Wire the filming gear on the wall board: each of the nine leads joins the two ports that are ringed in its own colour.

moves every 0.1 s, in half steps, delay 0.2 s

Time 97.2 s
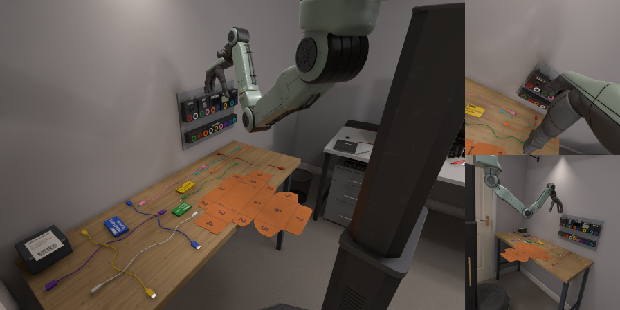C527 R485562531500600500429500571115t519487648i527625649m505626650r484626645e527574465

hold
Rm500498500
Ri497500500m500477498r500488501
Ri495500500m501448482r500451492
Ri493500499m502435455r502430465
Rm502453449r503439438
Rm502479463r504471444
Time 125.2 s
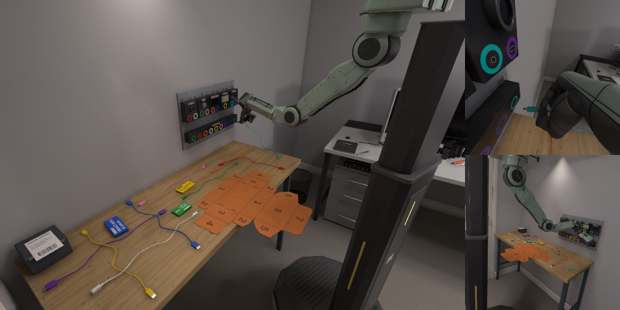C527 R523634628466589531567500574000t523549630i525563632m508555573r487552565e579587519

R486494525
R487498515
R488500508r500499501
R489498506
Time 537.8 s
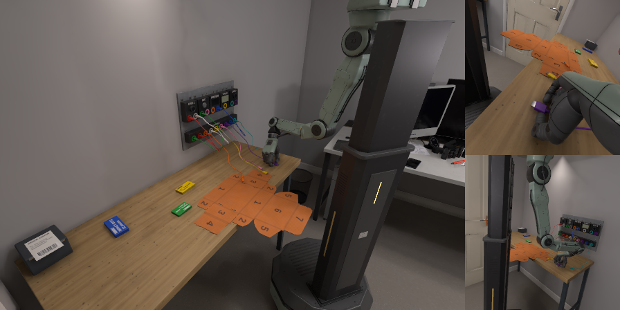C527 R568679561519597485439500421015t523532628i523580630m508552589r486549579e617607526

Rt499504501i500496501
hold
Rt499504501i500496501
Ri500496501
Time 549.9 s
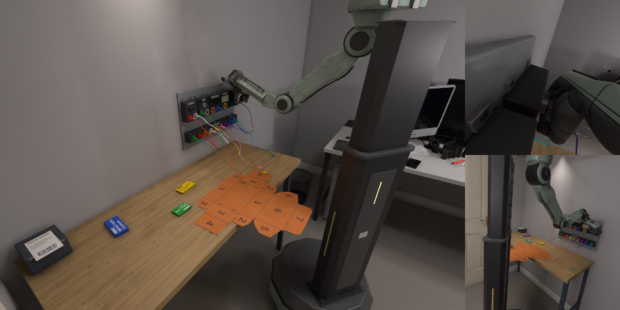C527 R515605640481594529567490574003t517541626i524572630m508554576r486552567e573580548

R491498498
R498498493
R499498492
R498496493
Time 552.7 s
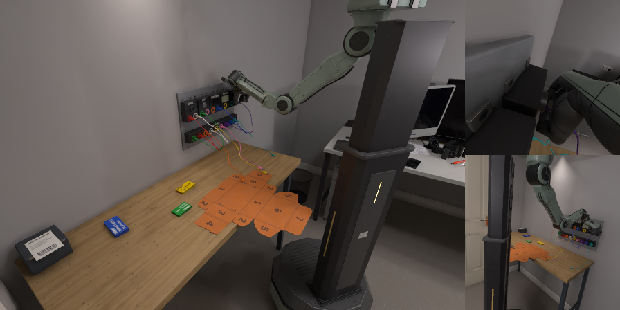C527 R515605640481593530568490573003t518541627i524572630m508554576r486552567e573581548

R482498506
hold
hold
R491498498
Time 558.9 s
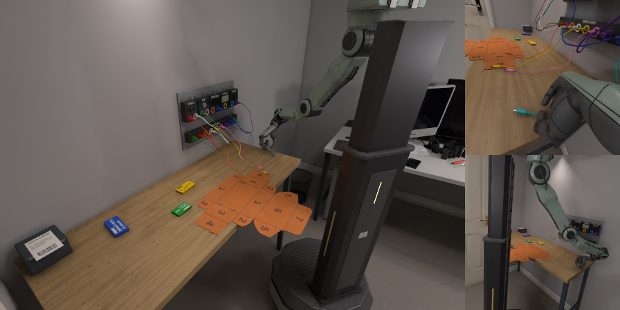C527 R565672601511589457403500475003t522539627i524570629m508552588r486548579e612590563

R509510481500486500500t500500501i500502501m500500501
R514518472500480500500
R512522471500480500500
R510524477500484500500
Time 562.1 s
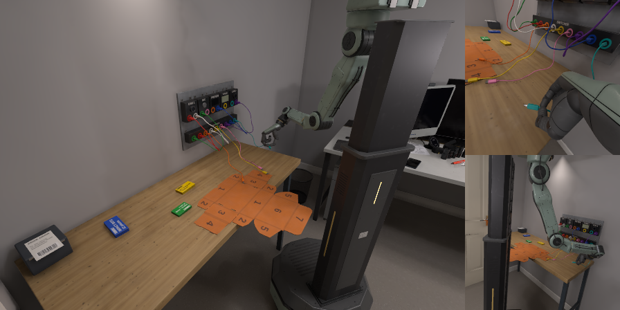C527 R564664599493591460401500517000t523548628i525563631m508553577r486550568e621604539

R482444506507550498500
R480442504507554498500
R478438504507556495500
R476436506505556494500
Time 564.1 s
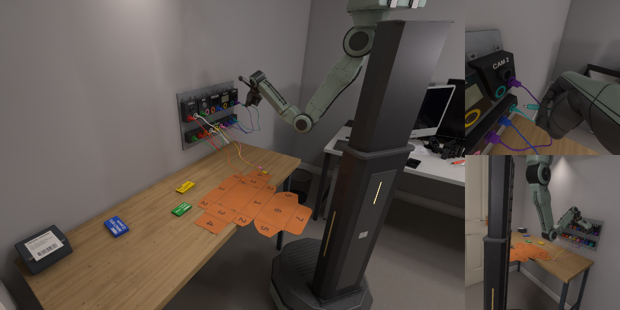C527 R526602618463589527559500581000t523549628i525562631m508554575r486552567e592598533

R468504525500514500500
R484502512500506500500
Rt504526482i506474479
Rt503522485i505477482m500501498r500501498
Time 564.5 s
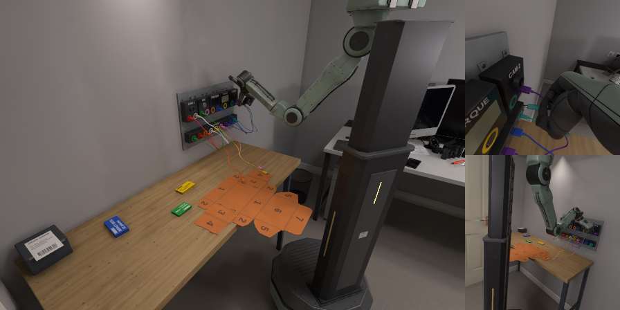C527 R518603623467589530568500574000t523549628i525562631m508554575r486552567e583592537

R501500498t502519489i504481486m500501497r500501497
Rt502515491i504484489
Rt501514492i503485490m501500500r499500500
Rm500500502r500500501
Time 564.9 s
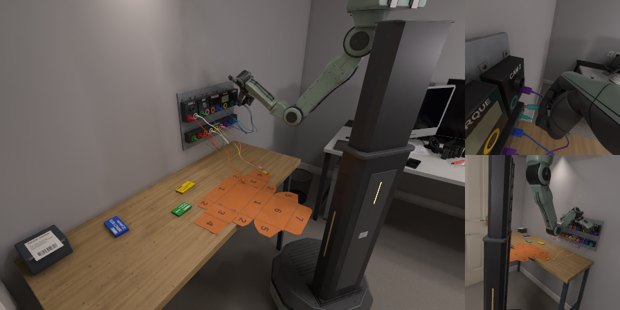C527 R519603623466589530567500574000t523549628i525562631m508555573r486553565e584593537

hold
Rr500500501
hold
Rm500499501r500499501
hold
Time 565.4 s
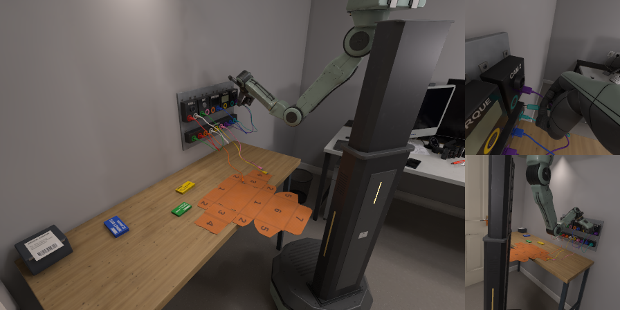C527 R519603623466589530567500574000t523548629i525562632m508554575r486552567e584593537

hold
hold
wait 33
R494504513
R486506525
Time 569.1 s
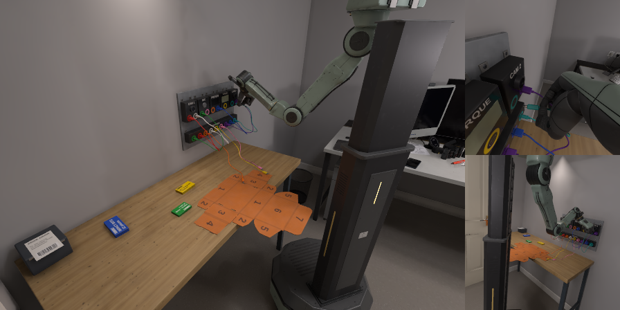C527 R519603623466589530567500574000t523548629i525562632m508554575r486552567e584593537

R485504524
R487500515
R488500508
R489498506
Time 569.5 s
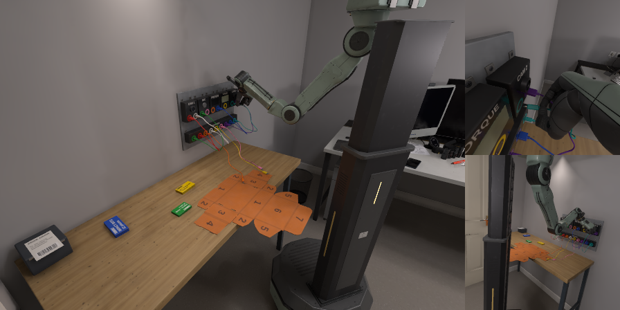C527 R515604627467589530567500574000t523548629i525562632m508554575r486552567e581590540

R489496498
R487496494t502516491i504484488
R486498498t502518489i504481486
R483498504t503521486i505479483
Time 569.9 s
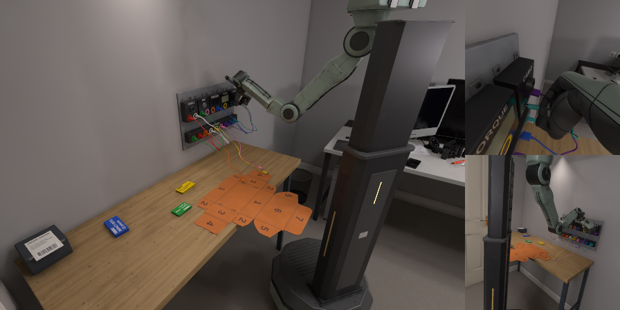C527 R513604627466589530567500574000t523548629i525562632m508554575r486552567e580589540

R482498508t504524484i506476481
R480498511t504526481i506474478
R475498513t505528479i507472475
R474500515
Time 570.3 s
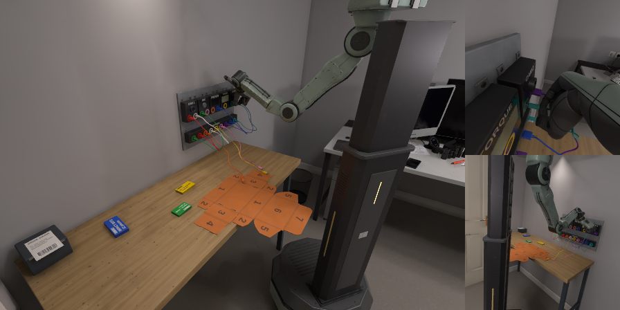C527 R512604628467589530568500574000t523549628i525562632m508554575r486552567e578588541

Ri507472476
R477498514
hold
hold
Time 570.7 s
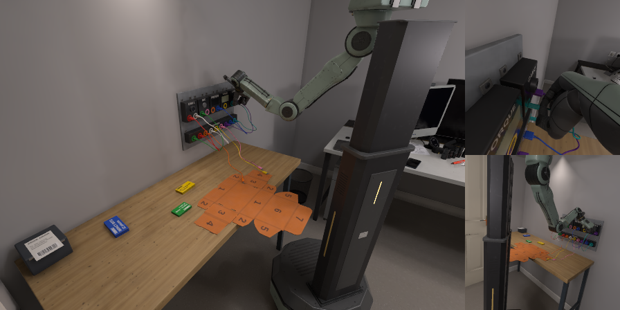C527 R512603628467589530568500573000t523549628i525562631m508554575r486552567e577587541

hold
R488500505t504525482i506475479m500500501r500500501
R498500499500500500500t502511492i503489490m500501504r500498505
R500502497t500494499i500507498m500499510r500497508
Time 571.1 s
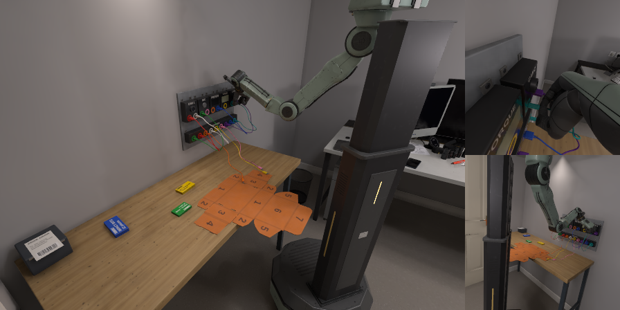C527 R512603628466589531568500574000t523549628i525562631m508554576r486552567e578588541

R503498497t499488501i498514500m500499508r500499507
R511482494498498499500t499487501i498514500r500499507
R524470494498494499500m500500503r500499505
R536470507497488497500t500497500i500502500
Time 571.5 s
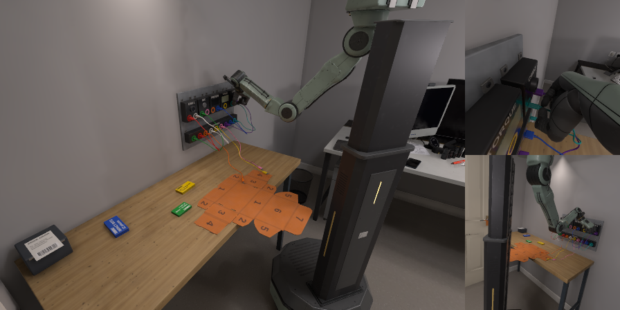C527 R512602627467589530568500574005t522539628i524574630m508553584r486549576e578588540

R543480524498482496500m500500505
R536500534497486497500
R522518535m500500502
R509530523
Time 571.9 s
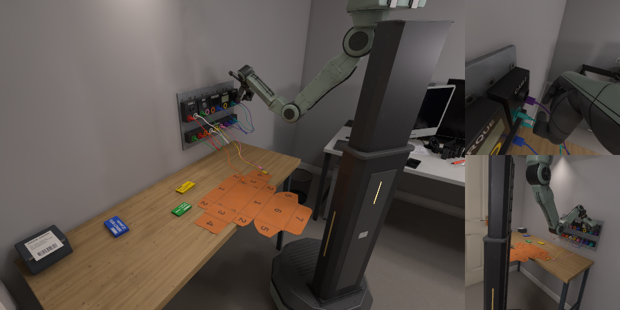C527 R520598631466591525560500580010t522536628i524577630m508553589r486548579e583590543

R498532509
R496520502
hold
Rt500500501
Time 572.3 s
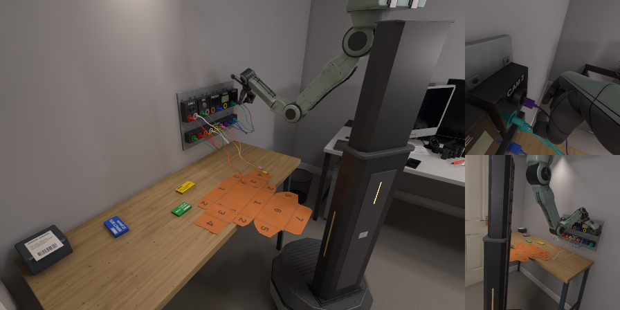C527 R521604634466591525560501580009t522536628i524577630m508553589r486548579e585591543

hold
Rt500501501
R500500500
Rt500501500i500499500
R495500506t500504499i500496500
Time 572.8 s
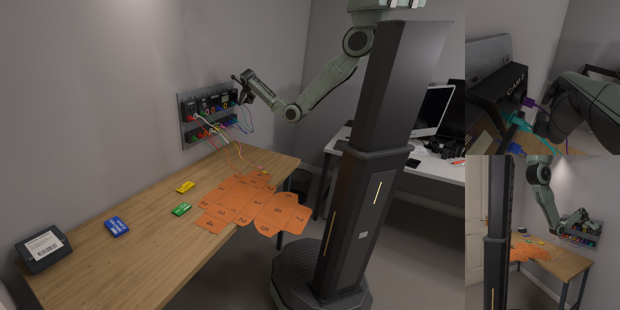C527 R521604634466591525560501580009t522536629i524577630m508553589r486548579e585591543

R487500512i500495500
R487500512i500495500
Rt501502500i501495500
Ri501495500
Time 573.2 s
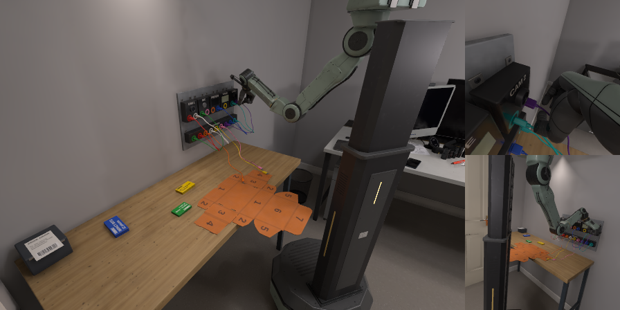C527 R520604636466591525560501580004t521539629i524573631m508553589r486548579e584589544

Rt501502500i501495500
Rt501504500i500495500
Rt501504500i500495500
R497500503t500505500i500495500
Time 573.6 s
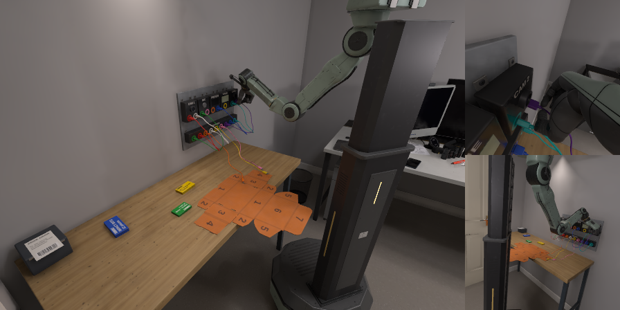C527 R519604636466591525559501580000t522541629i525567631m508553589r486548579e583589545

R495500506t500504500i501495499
R492500506t500504500i501495499
R489500506t501505500
R486498507t501503498i500497498
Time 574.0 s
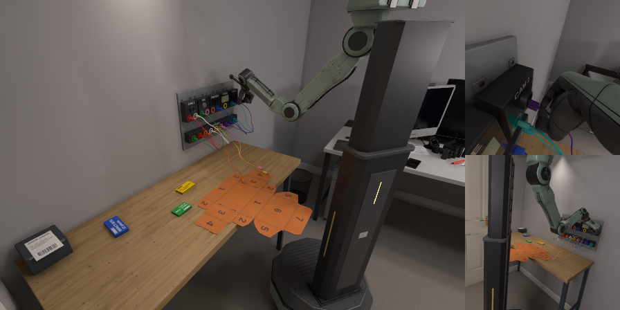C527 R519604637466591525560501580000t521545629i525563631m508552589r486548579e583589545

R484498510t503515491i503486490m500500498r500501498
R481500513t505525483i506476481m500500496r500500496
R478500513t506530479i507472477
Rm500500496r500500497
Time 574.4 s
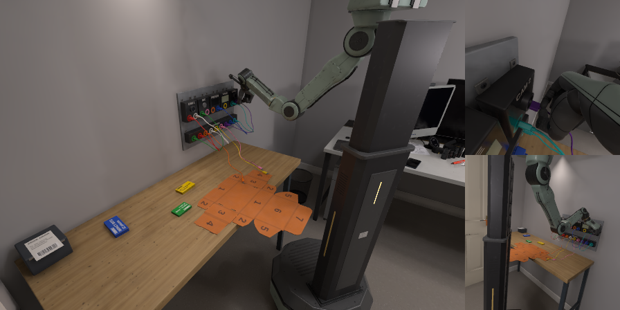C527 R519604637466591525560501580000t521547629i525563631m508553588r486549578e582588546

Rm500500496r500500497
Rm500500496r500500497
Rm500500496r500501497
Rr500501497
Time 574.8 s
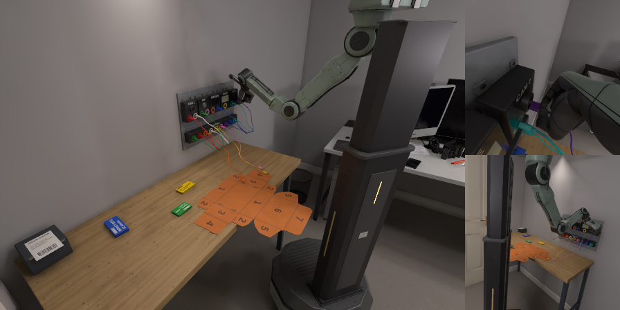C527 R519604637466591525560501580000t522548628i525563630m508553583r486548574e582588546

R486500507t504523484i505478483m500500499r500500499
R496500499t502508494i502494494m500500503r500499504
R500500497498500499500t501494499i499508499m500497506r500499507
R500500497t500490500i498512500m500499509r500499507
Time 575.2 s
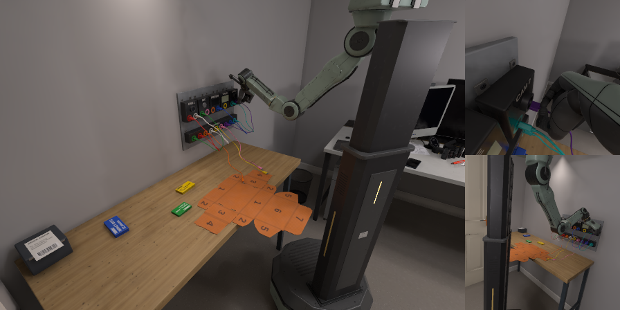C527 R519603637466590525560501580000t522548629i525563630m508553580r486549571e583589545

R509486492500498500500t501489501i498512501m500501507r500500505
R524472484500496500500t500493501i499507501m500501502
R543472471500484500500t500498501i500501501m500501501
R558482460500472497500i500499500
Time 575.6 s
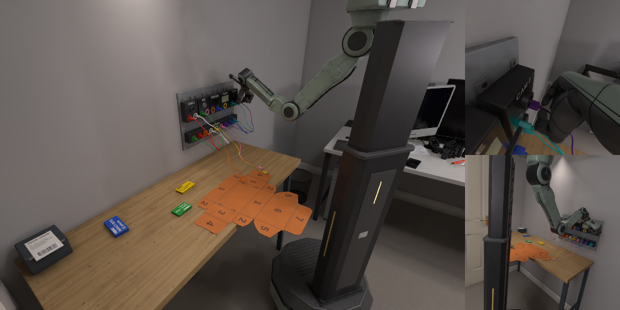C527 R520602636466591524559501581006t522538628i524575630m508552589r486548579e584590544

R567490450500464497500t500501500
R572494441498456499500
R569504433497450497500
R557518425498446496500
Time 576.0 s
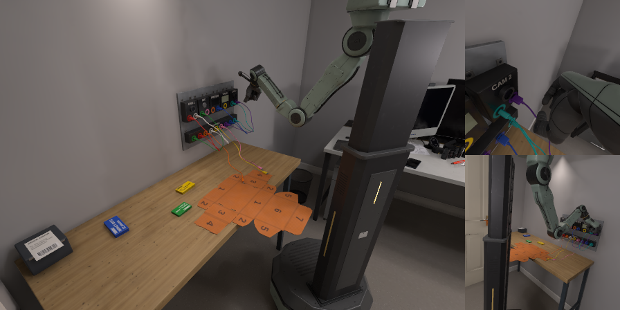C527 R533598626462591517540500592007t522538629i524575630m508552589r486548580e598599537

R538534419500444494500
R518550418500444494500
R507558419498444493500
R504560419499444492500
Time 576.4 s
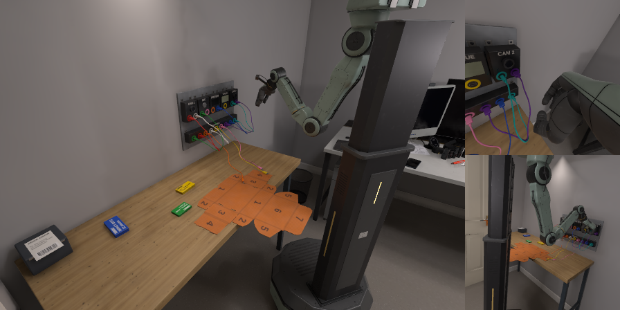C527 R544603608462593501500499600007t522538628i524575630m508552589r486548580e614607525

R504560419501444493500
R504562419501444496500
R501562419500444497500
R497564421498444499500
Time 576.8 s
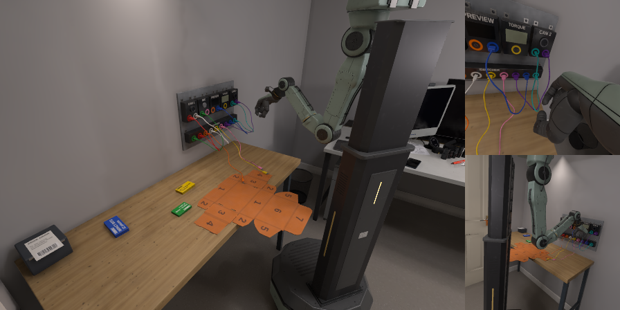C527 R545616590471595487458500591007t522538628i524575630m508552589r486548580e625610513

R495568424499446502500
R494572428497446503500
R491574428495444503500
R488574429493446502500
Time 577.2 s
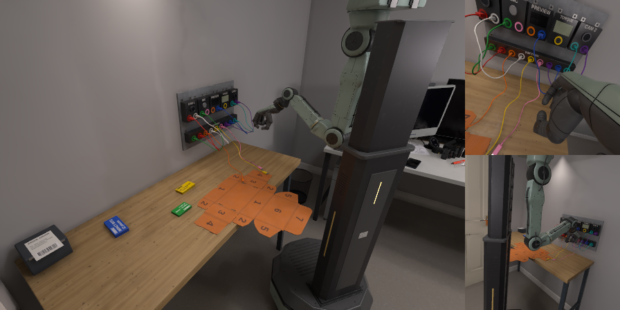C527 R545631572479595477425500566007t522538628i524575630m508552589r486548580e631610505

R487574430492446503500
R487576430492444503500
R487574430490446502500
R487574433492446501500
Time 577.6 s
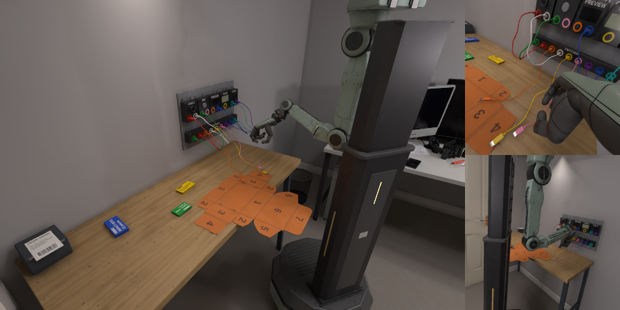C527 R543647556490593466404500529007t522538628i524575630m508552589r486548580e631610505

R489566443492448501500
R492548464493454499500
R495534485496460499500
R497528495496464499500
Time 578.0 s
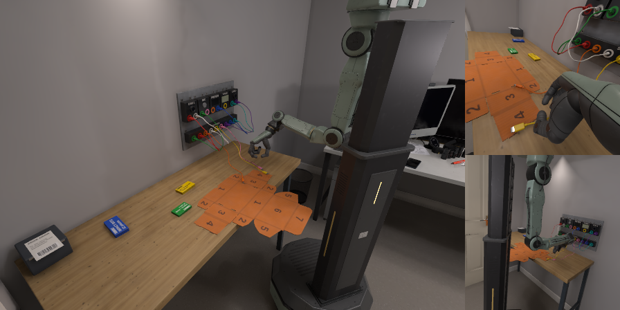C527 R542662542504591459401500489007t522538628i524575630m508552589r486548580e625610511

R497524497496464499500
R497522500498464499500
R499520502498468499500
R500516500498472499500
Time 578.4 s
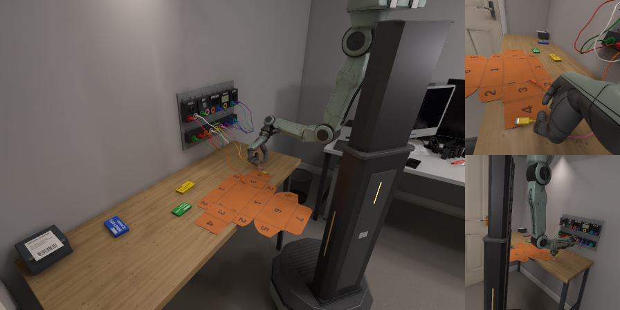C527 R541668540517590460408500461007t522538628i524575630m508552589r486548580e616608519

R498510499498480499500
R498504499500490500500
hold
hold
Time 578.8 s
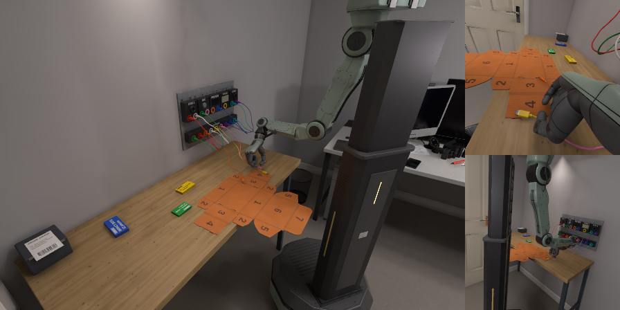C527 R541671541525589463417500445007t522538628i524575630m508552589r486548580e611606524

R514508491500492500500
R523518483500484500500
R524522481500484500500
R517524486500486500500
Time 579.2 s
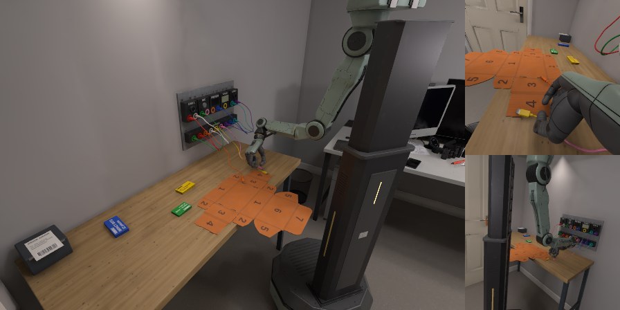C527 R543672539526590464420500441007t522538628i524575630m508552589r486548580e611607523

R511524491
R503522497
R500514500
hold
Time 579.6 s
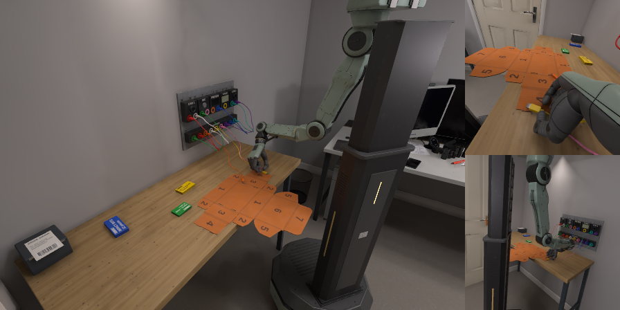C527 R547677537529590466425500434007t522538628i524575630m508552589r486548580e611607523

hold
Rt500502500i500498501
Rt500503500i500496501
Rt500503500
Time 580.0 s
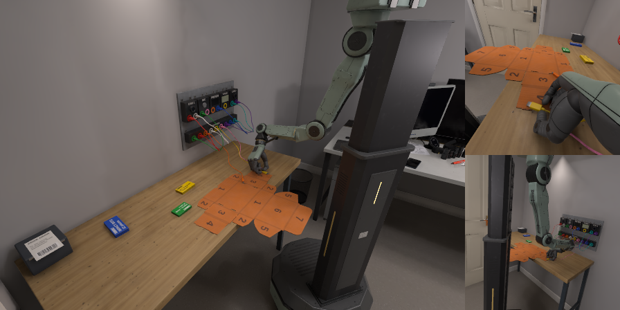C527 R547678537529590466425500434006t522538628i524574630m508552589r486548580e611607523

Rt500503500i500495500
Rt500503500i500495500
Rt500503500
Rt500499500i500500501
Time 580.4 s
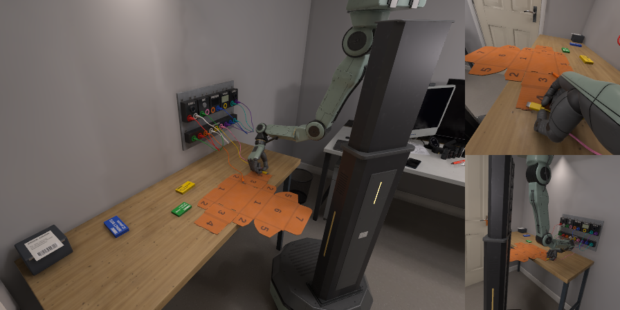C527 R546678537529590466425499434000t522541629i524570630m508552589r486548580e611607523

Rt501503498i501497498m500500499r500500499
Rt501507496i501493496m500499496r500500496
Rt501511495i502489495
Ri502489495m500500496r500500496
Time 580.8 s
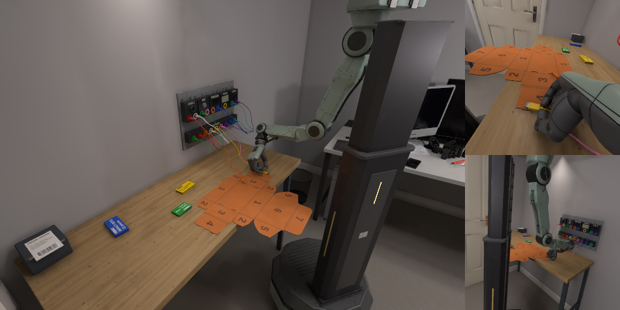C527 R546678537529590466425500434000t522542629i525569630m508552588r486548578e611607523

Rm500500496r500500497
Rm500500496r500500497
Rm500500496r500501497
Rm500500496r500501497
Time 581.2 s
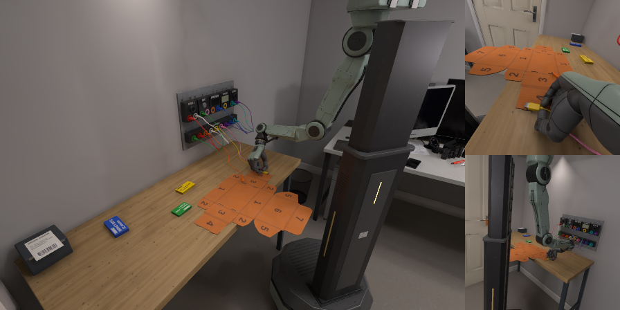C527 R546678537529590466425500434000t522542629i525569631m508552583r486548574e611607523

R502498501500506497500
R498490506498518499500m500500497r500501497
R495480509500528500500t502509495i502491495m500501497r500501497
R494472510500536500500t501506497i501494496
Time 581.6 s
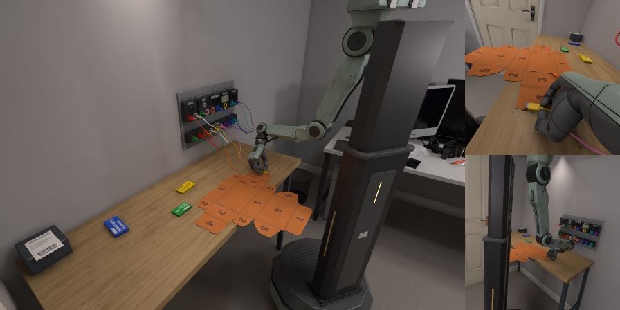C527 R546677537527589464421500439000t522542629i524569631m508552579r486549571e612607522

R493466515502540501500i501494497m500501498r500501498
R493462520502544501500i501493496m500501499r500502499
R492456528504550501500t501508497i501492496
R493450536507554501500t502509496i502491495
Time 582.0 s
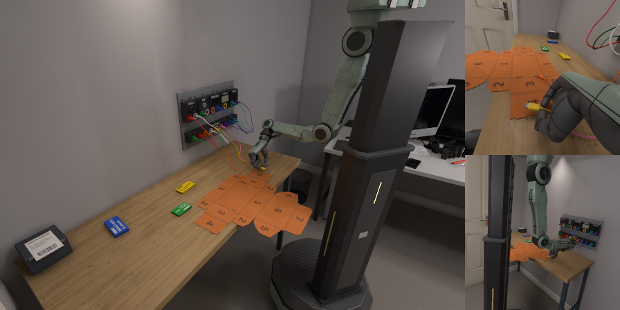C527 R544670540515590459406500466000t522542629i524569631m508553576r486551568e620609516

R493446539507556501500t502510495i502490494
R492444540507558501500t501511495i502489494
R492444540508558499500
R492444540507558498500
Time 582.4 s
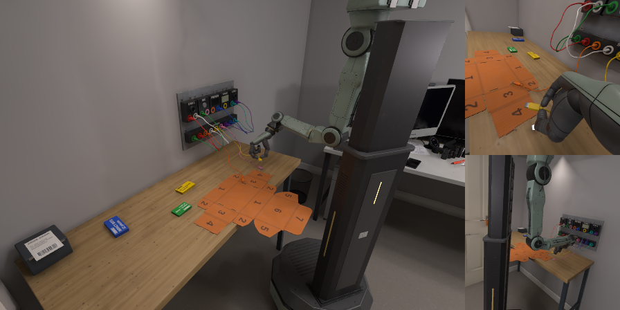C527 R541658549497592461400500509000t522542629i524569631m508554576r486552567e629610507

R490444539508558497500t501507497i501494498
R490444539508558497500t500497502i499503503m499499514r500496512
R489444540505558497500t500501502i500499503
R487444542504558495500t500502502i500500502
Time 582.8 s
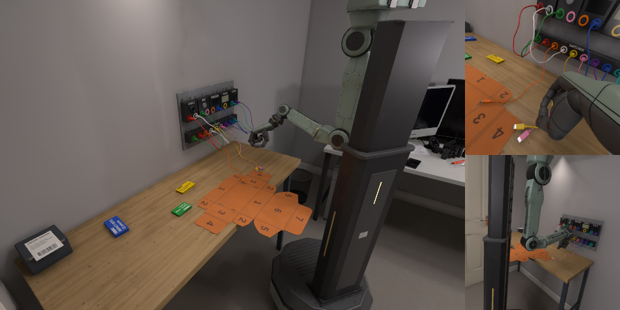C527 R539645559483594471414500551000t522548627i525562629m508553578r486551570e634610502

R487452536504548498500t500501500i500501500
R491476519503524500500t501505498i501495498m500500499r500501499
R499496504500506500500m500500496r500500496
R500502500t500502499i500497499
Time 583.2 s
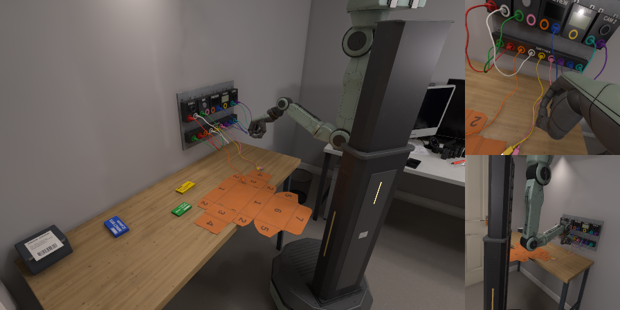C527 R536636566476595480436500577000t522548629i525564631m508553589r486548579e633610502

Ri500498499m500500496r500500496
R501502498500498500500
R502512491501488498500t500498499i500503499m501500500r500501500
R503526484503476497500t500492500i499510500m500500503r500500504
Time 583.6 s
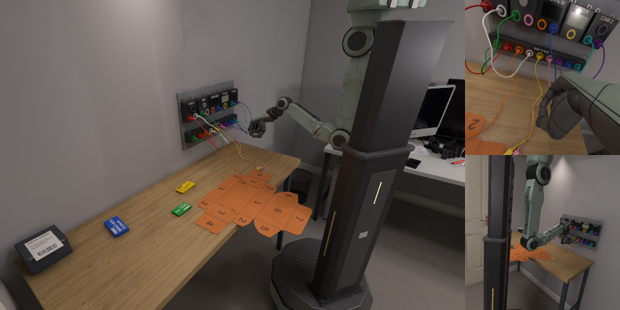C527 R536636566476595480436500576000t522548629i525563631m508553584r486548574e633610502

R505540476503466497500t500489500i498513500r500500506
R506548468504456495500m500500503
R506554468505452497500m500500503
R505554467505452497500
